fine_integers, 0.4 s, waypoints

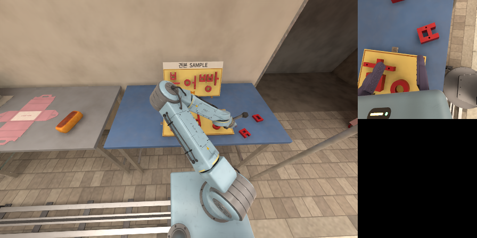R 432 -197 901, 19 -71 -67, -96 -27 1, 70. Camera 15 181 1515, 62 -3 -78, -6 -100 0
43200,-19722,90123,19893,-15067,8730,6955

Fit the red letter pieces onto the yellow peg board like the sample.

39339,-28256,87758,20892,-14196,9085,6955
